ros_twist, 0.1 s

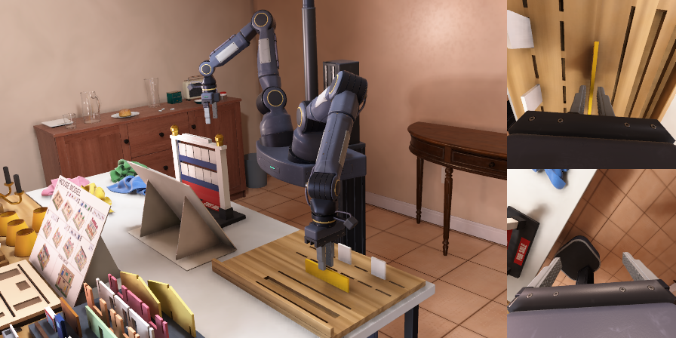R 269 -411 298, 0 0 -100, -52 -85 0, 110. L 278 660 70, 0 0 -100, 95 30 0, 19. Base. Camera 865 1778 737, -32 -90 -29, -93 35 -7

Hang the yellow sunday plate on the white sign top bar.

right_twist: {linear: {x: 0.000, y: 0.000, z: 0.000}, angular: {x: 0.00, y: 0.00, z: 0.00}}
right_gripper: {position: 0.110}
left_twist: {linear: {x: 0.007, y: -0.001, z: -0.066}, angular: {x: 0.00, y: 0.00, z: 0.00}}
left_gripper: {position: 0.019}
cmd_vel: {linear: {x: 0.000, y: 0.000}, angular: {z: 0.00}}
